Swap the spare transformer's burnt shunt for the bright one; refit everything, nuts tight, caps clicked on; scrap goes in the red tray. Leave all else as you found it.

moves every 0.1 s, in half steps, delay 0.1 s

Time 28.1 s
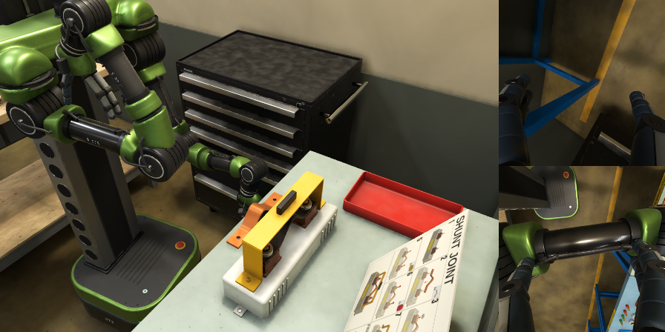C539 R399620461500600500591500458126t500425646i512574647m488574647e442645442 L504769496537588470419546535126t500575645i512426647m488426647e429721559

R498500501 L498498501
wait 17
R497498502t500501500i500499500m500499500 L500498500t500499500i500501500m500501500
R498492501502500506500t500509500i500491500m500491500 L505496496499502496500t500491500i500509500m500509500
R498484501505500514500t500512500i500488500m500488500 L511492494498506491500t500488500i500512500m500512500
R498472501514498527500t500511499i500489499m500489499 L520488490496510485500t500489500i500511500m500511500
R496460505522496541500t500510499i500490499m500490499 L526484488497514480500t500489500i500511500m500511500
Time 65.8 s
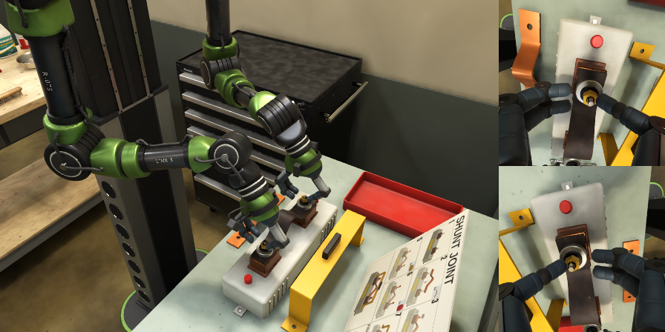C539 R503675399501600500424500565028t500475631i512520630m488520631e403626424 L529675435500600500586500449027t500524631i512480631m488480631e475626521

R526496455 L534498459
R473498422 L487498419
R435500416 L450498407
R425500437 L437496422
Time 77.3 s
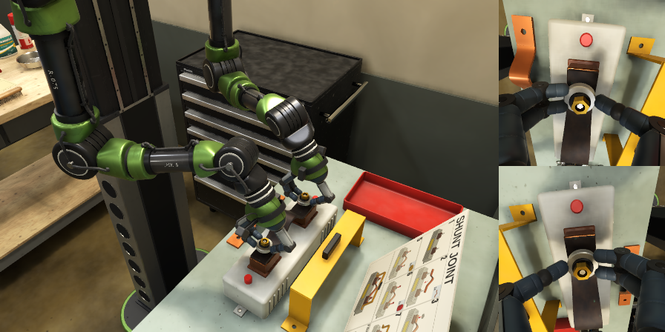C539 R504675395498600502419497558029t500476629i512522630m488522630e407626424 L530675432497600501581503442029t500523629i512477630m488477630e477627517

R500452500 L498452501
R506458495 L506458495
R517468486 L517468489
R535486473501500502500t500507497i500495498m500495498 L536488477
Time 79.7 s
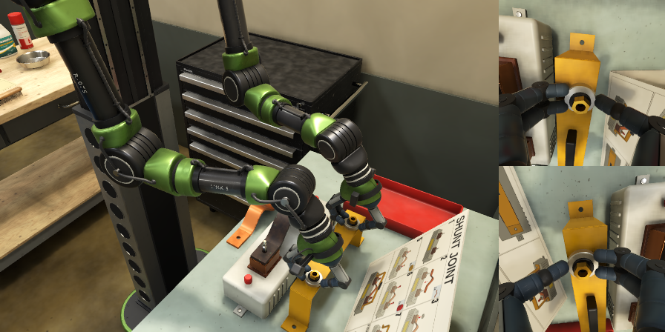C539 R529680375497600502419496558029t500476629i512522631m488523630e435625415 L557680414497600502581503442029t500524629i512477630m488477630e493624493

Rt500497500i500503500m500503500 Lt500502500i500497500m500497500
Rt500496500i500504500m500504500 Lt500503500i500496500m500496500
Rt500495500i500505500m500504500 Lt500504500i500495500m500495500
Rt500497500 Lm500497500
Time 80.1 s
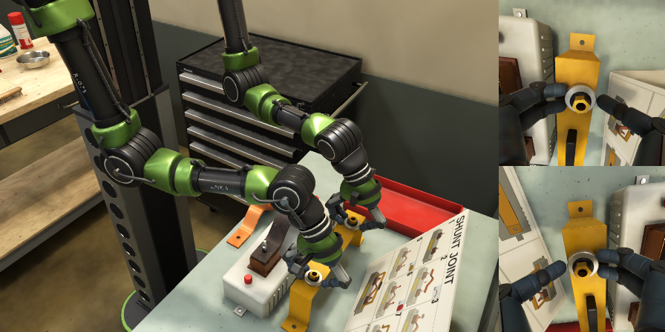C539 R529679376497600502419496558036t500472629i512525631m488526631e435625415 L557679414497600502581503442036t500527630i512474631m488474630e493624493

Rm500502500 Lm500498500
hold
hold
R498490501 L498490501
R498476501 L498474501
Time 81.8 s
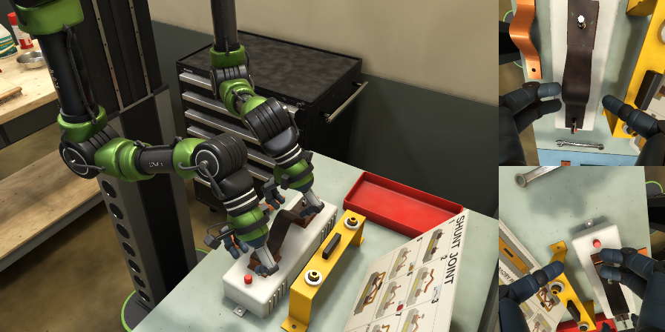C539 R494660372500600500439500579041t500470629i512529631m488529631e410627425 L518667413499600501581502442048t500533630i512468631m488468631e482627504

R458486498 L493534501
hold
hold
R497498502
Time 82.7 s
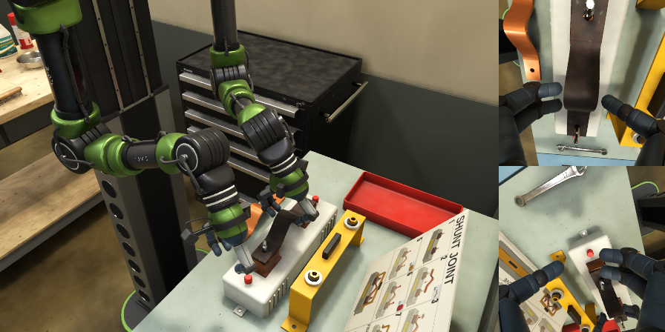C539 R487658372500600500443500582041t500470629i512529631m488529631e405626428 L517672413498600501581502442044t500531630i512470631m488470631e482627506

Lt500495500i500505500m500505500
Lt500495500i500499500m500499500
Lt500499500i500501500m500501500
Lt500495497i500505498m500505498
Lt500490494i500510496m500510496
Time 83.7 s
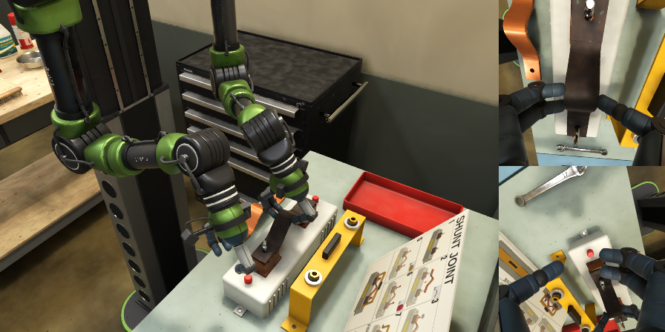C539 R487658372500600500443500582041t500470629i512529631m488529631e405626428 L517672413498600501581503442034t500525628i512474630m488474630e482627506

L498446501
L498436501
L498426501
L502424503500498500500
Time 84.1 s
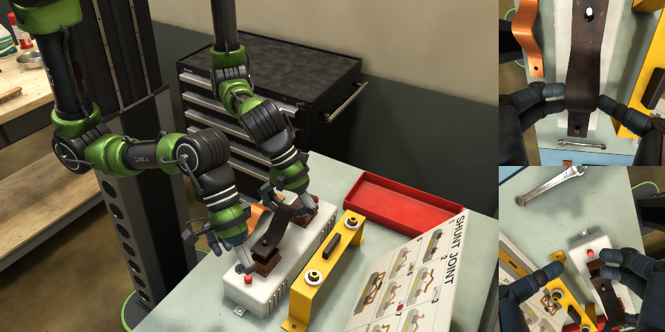C539 R487658372500600500443500582041t500470629i512529631m488529631e405626428 L517666413498600501581502442034t500525628i512474630m488474630e482627505

L523434513500488500500
L546452523500474500500
L569476533500462500500
L581496539502456499500
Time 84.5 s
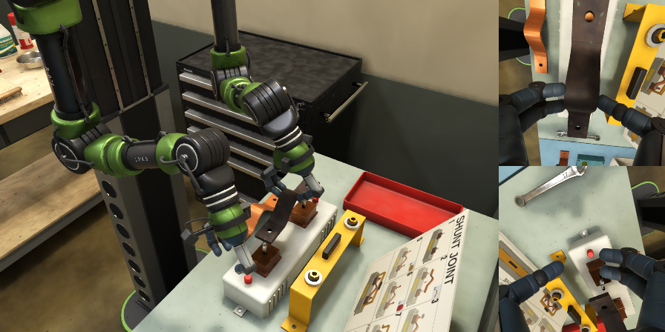C539 R487658372500600500443500582041t500470629i512529631m488529631e405626428 L520655415498600501585502447034t500525628i512474631m488474630e483626502

L585508541502454499500
L585512541500454497500
L585510541499454498500
L585510541500454497500
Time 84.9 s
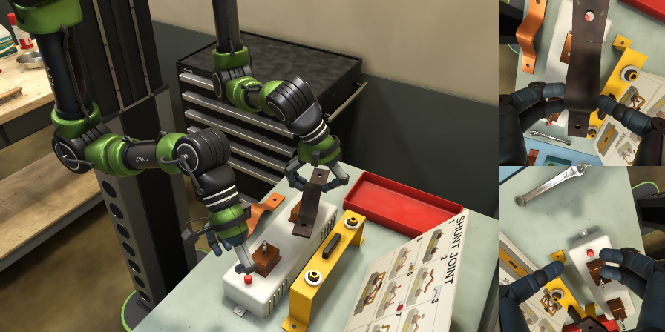C539 R487658372500600500443500582041t500470629i512529631m488529631e405626428 L534656421498600501596503471034t500525628i512474631m488474630e485626501

L585510541500454497500
L585512541502452499500
L586510539499452498500
L586510539499454498500
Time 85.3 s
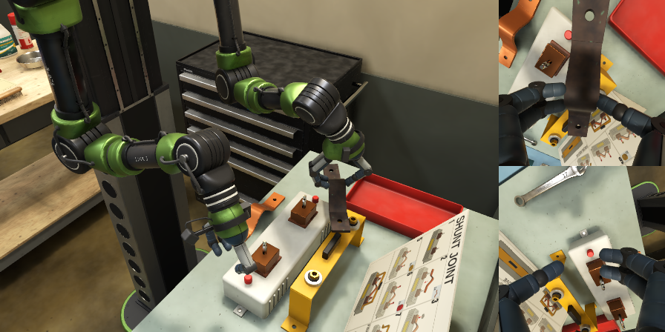C539 R487658372500600500443500582041t500470629i512529631m488529631e405626428 L549659428498600500600502498034t500525628i512474631m488474630e488626498

L585510541500454497500
L585510541502454499500
L585510541502454499500
L585510541500454500500
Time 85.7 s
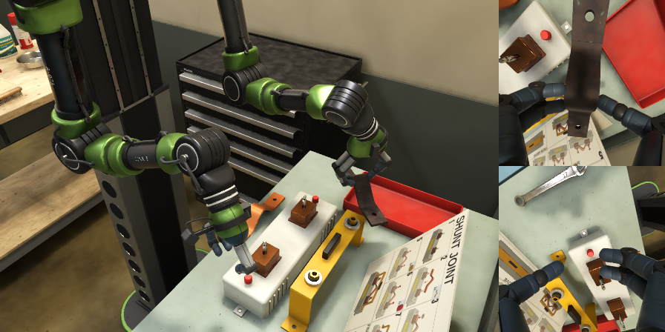C539 R487658372500600500443500582041t500470629i512529631m488529631e405626428 L564661434498600499597502526034t500525628i512474631m488474630e494624495

L585510541500452500500t500488495
L585510541500452500500
L585510541502454499500
L585510541502454499500
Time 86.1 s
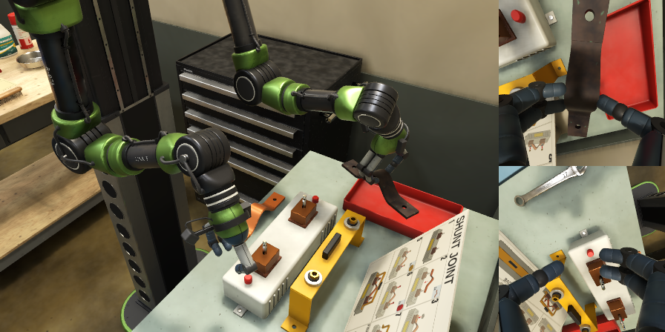C539 R487658372500600500443500582041t500470629i512529631m488529631e405626428 L579664441498600499586503552034t500525629i512474631m488474630e503622491

L585518541499454498500
L581530539499454498500
L569554533499462498500
L554574527500470500500
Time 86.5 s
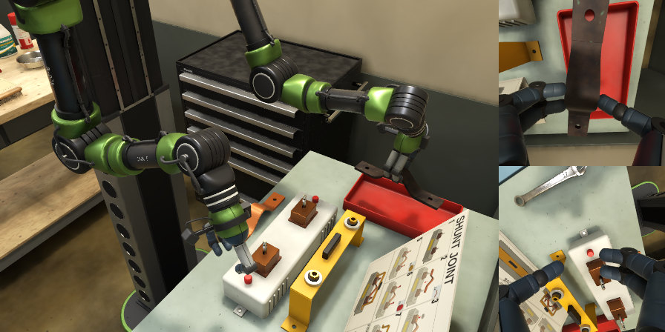C539 R487658372500600500443500582041t500470629i512529631m488529631e405626428 L594668447498600498568503573034t500526629i512474631m488474630e513617487

L531574517500482500500
L513558507
L501532502
hold
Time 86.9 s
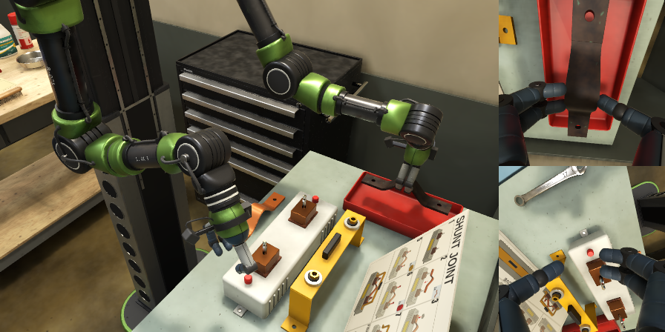C539 R487658372500600500443500582041t500470629i512529631m488529631e405626428 L602681451498600498558503582034t500526629i512474631m488474630e520613485

hold
hold
hold
hold
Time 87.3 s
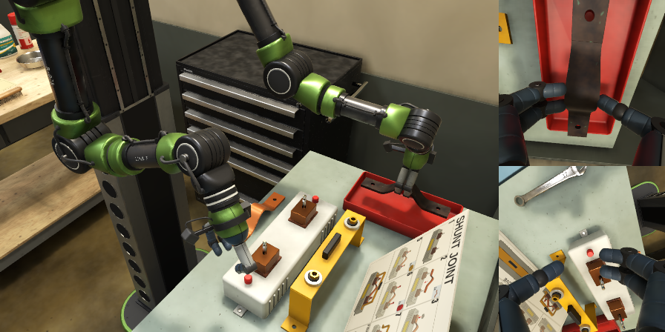C539 R487658372500600500443500582041t500470629i512529631m488529631e405626428 L601683451498600498558503582034t500526629i512474631m488474630e521613485

hold
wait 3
L498508501
L501524502500498500500
L501542502
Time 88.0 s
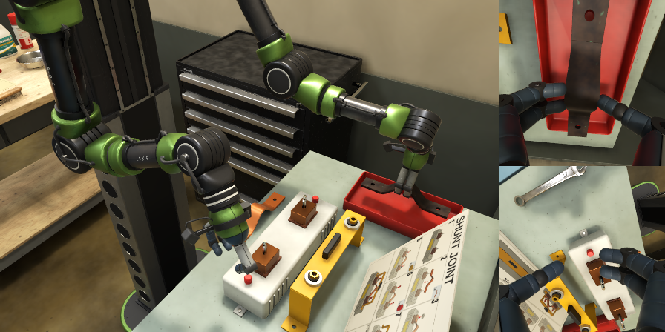C539 R487658372500600500443500582041t500470629i512529631m488529631e405626428 L601683451498600498558503582034t500526629i512474631m488474630e521613485

L501550502
L498546501
L498536501
L497526500
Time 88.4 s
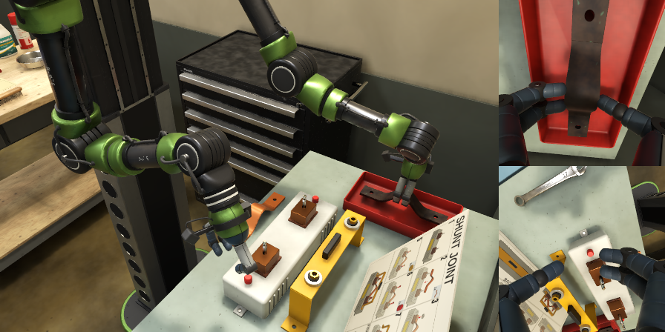C539 R487658372500600500443500582041t500470629i512529631m488529631e405626428 L602692451498600498557503582034t500526629i512474631m488474630e523611483

L497520500
hold
hold
L498496501
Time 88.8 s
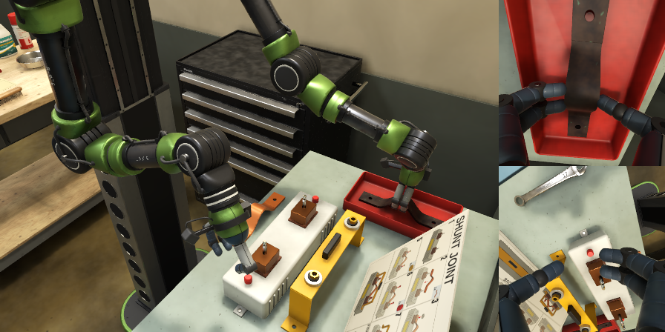C539 R487658372500600500443500582041t500470629i512529631m488529631e405626428 L602697451498600498557503582034t500526629i512474631m488474630e525610482

hold
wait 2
L496498501t500493498i500506498m500506498
Lt500501500i500501500m500501500
Lt500501500i500499500m500499500
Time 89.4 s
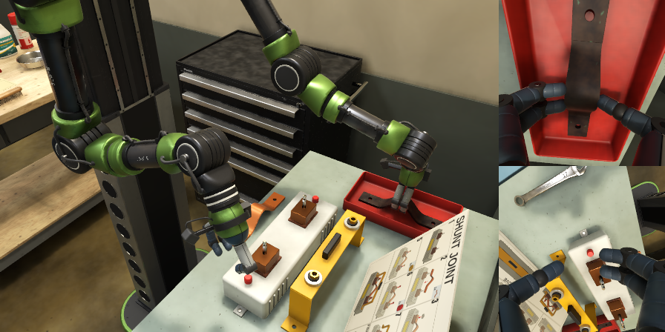C539 R487658372500600500443500582041t500470629i512529631m488529631e405626428 L602697451498600498557503582035t500526629i512474631m488474631e525610482

Lt500502500i500497500m500497500
L498498501t500503500i500496500m500496500
Lt500505500i500495500m500495500
hold
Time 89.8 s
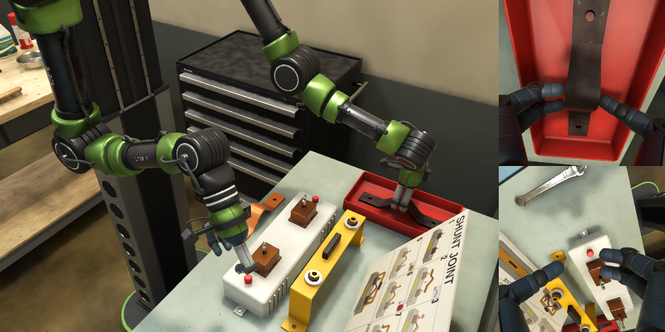C539 R487658372500600500443500582041t500470629i512529631m488529631e405626428 L602697451498600498557503582041t500529630i512471631m488471631e525610482

hold
hold
hold
R499502508t500497500i500503500m500503500 L497488502
R501506517 L497470502
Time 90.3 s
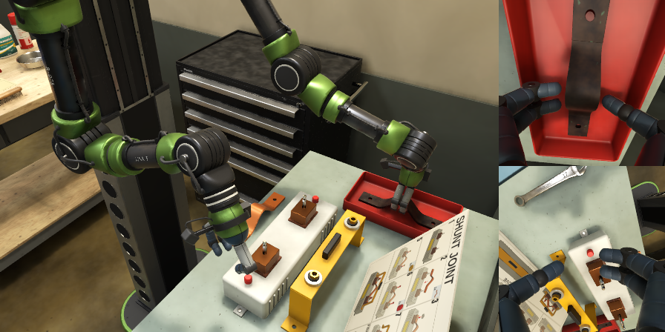C539 R487658372500600500443500582041t500470629i512529631m488529631e405626428 L602697451498600498557503582048t500533630i512468631m488468631e525610482

R503512533500496500500m500503500 L488454501502508499500
R505516549499494498500 L474446502502520499500
R508522565499490498500 L455446504500532497500
R510526578500490497500 L442452507499540498500
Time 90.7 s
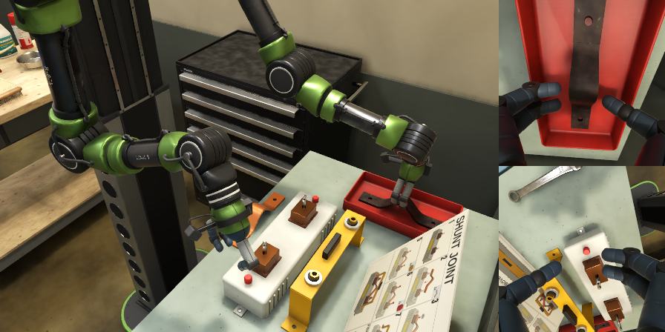C539 R488660376500600499442500581047t500467629i512531631m488532631e402626429 L601691451499600498560502580048t500533630i512468631m488468631e521613484

R511530585500490497500 L438458508499546498500
R512532590502488499500 L437462506500548500500
R514534590500488500500 L437464506502548499500
R514534590500488500500 L437464506502548499500
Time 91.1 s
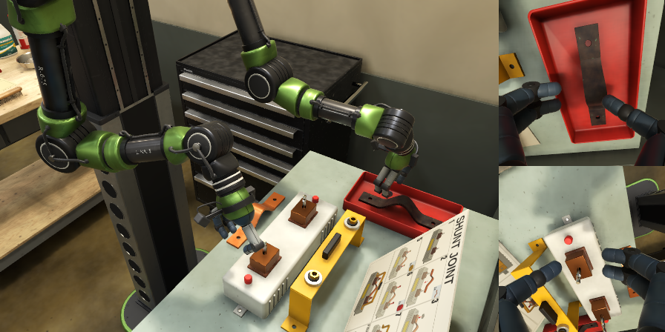C539 R490665390501600499437501578047t500467629i512531631m488532631e396625427 L591684452499600498578502562048t500533630i512468631m488468631e507621492

R514532590499488498500 L437464506500548500500
R513532589500488497500 L437464506500548500500
R512532590500488497500 L437464506500548500500
R512532590502488499500 L437464506500548500500
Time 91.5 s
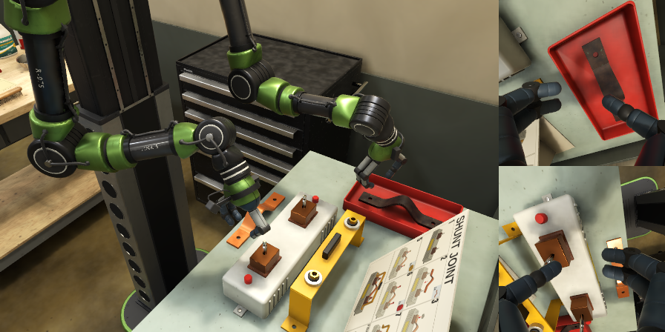C539 R493671405501600498431502573047t500467629i512531631m488532631e394624423 L580677452499600499593501537048t500533630i512468631m488468631e496625499

R513532591502488499500 L437464506499548498500
R514532590500488500500 L437464506500548500500
R514532590500488500500 L437464506500548500500
R513532589500488500500 L438462505500548500500
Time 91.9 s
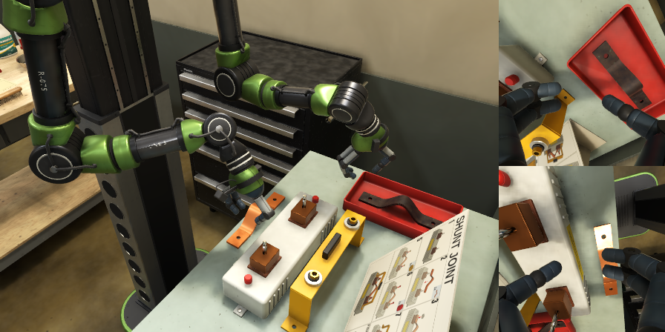C539 R495677421502600498426503568047t500467629i512531631m488532631e396625418 L570671453500600499600500509048t500533630i512468631m488468631e486627507

R513532589502488499500 L437464506500548500500
R513532589502488499500 L437464506500548500500
R512530584502490499500 L437464506500548500500
R511528575499490498500 L437462506500548500500
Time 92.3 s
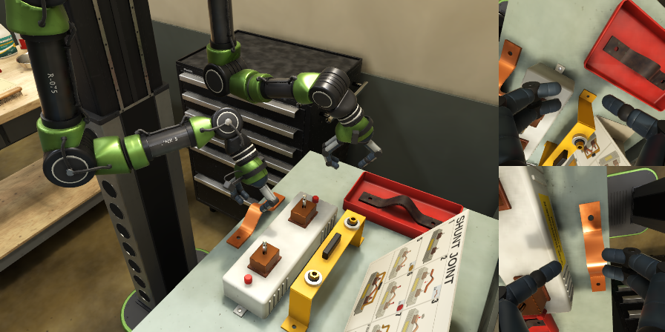C539 R498682436502600498422503562047t500467629i512531631m488532631e402626417 L559665454500600500598500481048t500533630i512468631m488468631e478627513

R507528558 L441466505500546500500
R503526536 L448470505500540500500
R501522517502498499500 L461478502500528500500
hold
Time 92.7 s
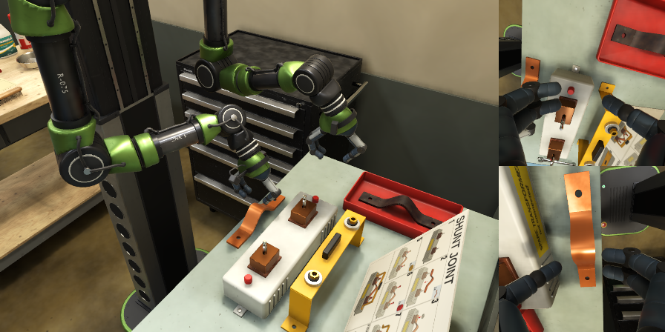C539 R499687446503600497419504559047t500467629i512531631m488532631e408626418 L549659455500600500589499455048t500533630i512468631m488468631e472626519

L490494500
R498500501
hold
hold
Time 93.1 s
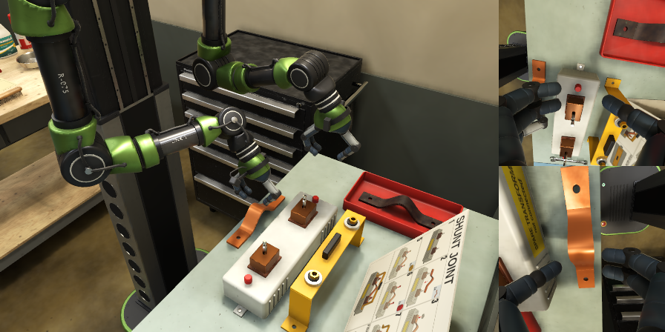C539 R499689447503600498419504558047t500467629i512531631m488532631e408626418 L546658455500600500586500449048t500533630i512468631m488468631e470626521

hold
R498510501502500503500
R497522500504500505500
R497536500505498506500
R499544498505498506500
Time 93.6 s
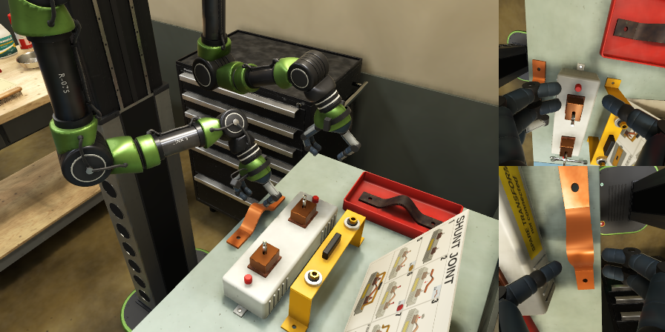C539 R499691447501600499419502558047t500467629i512531631m488532631e408627418 L546658455500600500586500450048t500533630i512468631m488468631e470626521

R499540498505498506500
R497532500
R498518501
hold
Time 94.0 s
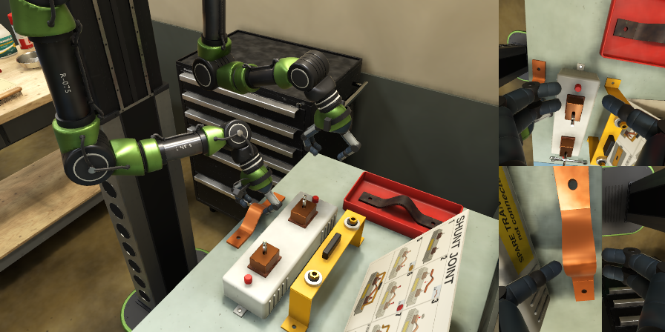C539 R499698447498600502418497557047t500467629i512531631m488532631e410627419 L547658455500600500586500450048t500533630i512468631m488468631e470626521

hold
Rt500504500i500495500m500496500
Rt500505500m500495500
Rt500505500i500495500m500495500
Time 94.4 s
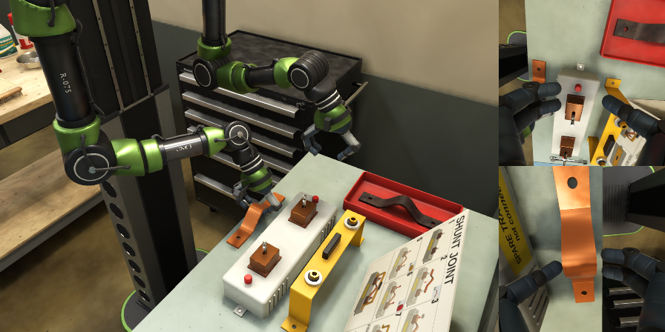C539 R499698447498600502418497557044t500469629i512529631m488530631e410627419 L547658455500600500586500450048t500533630i512468631m488468631e470626521

Rt500499500i500495500m500495500
Rt500499500i500495500m500495500
Ri500498500m500495500
Rm500499500
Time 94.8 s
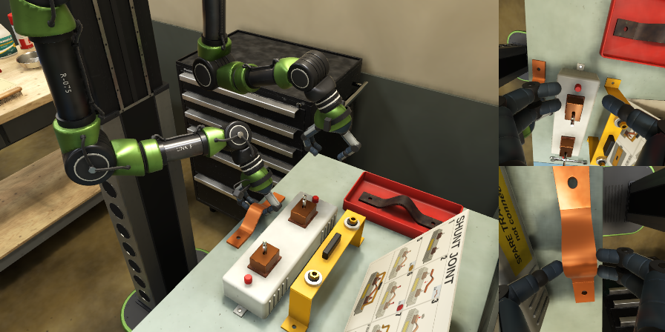C539 R499698447498600502418497558038t500469630i512524631m488525631e410627419 L547658455500600500586500450048t500533630i512468631m488468631e470626521

Rt500507497i500496498m500497498
Rt500512495i500492497m500493497
Rt500516492i500489495m500490495
Rt500514494
Rt500514494i500488495m500490496
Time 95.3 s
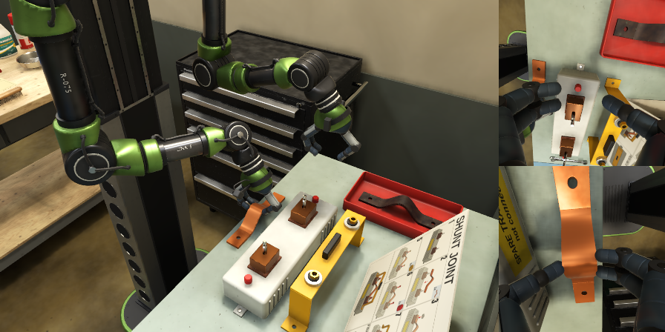C539 R499699447498600502418497558034t500472628i512524631m488523630e410627419 L547658455500600500586500450048t500533630i512468631m488468631e470626521

R496494501
R497478500
R499454498
R504420492
R508396481
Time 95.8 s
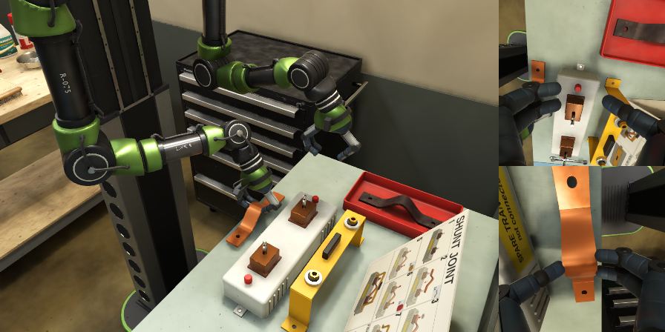C539 R499696447498600502418497558034t500472628i512523630m488524630e409627419 L547658455500600500586500450048t500533630i512468631m488468631e470626521

R519380462
R527382444
R536392426
R542404414
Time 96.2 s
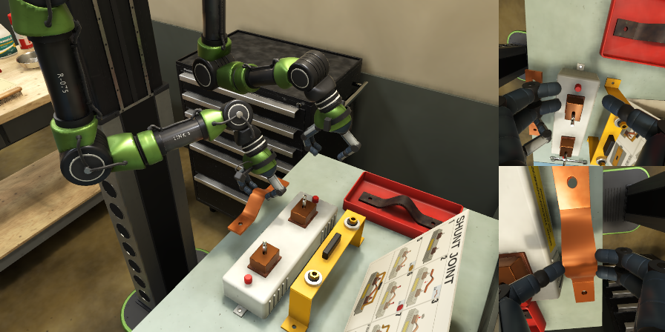C539 R502678442498600502418497558034t500472628i512523631m488524630e409627419 L547658455500600500586500450048t500533630i512468631m488468631e470626521

R547410408
R548416405
R546426406497502500500
R542444411
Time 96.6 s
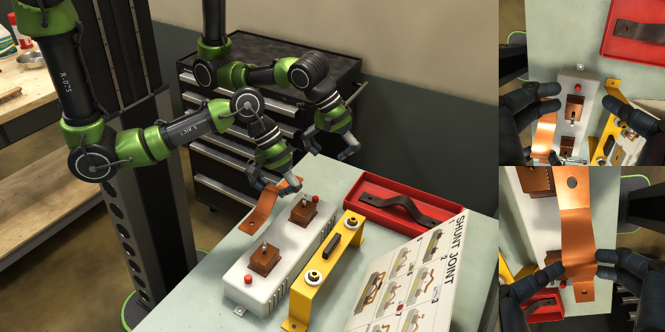C539 R510663426498600502418497557034t500472628i512523631m488524630e414627422 L547658455500600500586500450048t500533630i512468631m488468631e470626521

R531478435
R517510464
R505520486
hold
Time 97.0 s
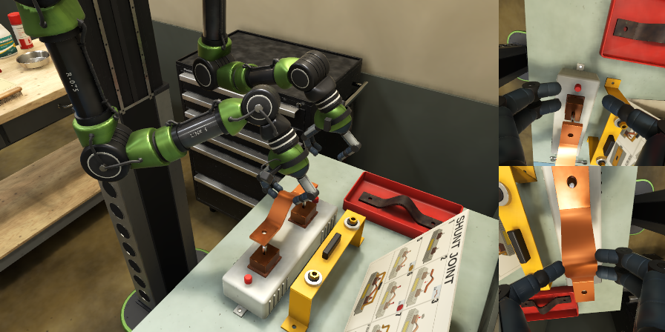C539 R516658414498600502419497558034t500472628i512523631m488524630e421627422 L547658455500600500586500450048t500533630i512468631m488468631e470626521

hold
hold
hold
hold
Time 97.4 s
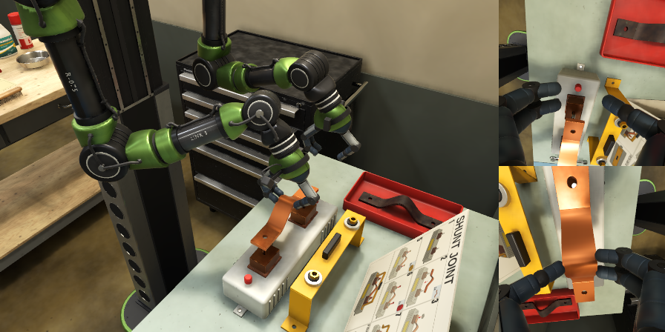C539 R517660414498600501419498558034t500472628i512523631m488524630e420627422 L546658455500600500586500450048t500533630i512468631m488468631e470626521

R497498502
R495500504502500499500
R495504504
R495506504
R497508502t500513495m500489495
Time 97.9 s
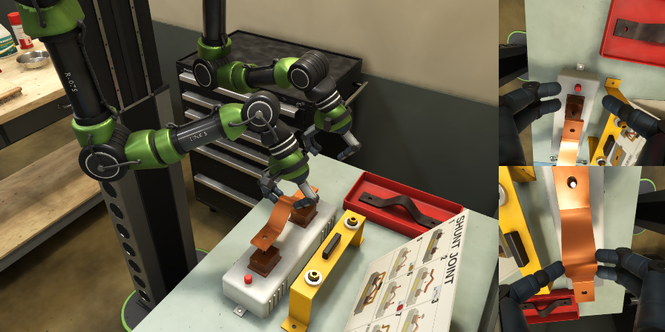C539 R516661414498600502419498558034t500472628i512523631m488524630e420627422 L547658455500600500586500450048t500533630i512468631m488468631e470626521

R498508501
R498510501
R497510500
R497510500
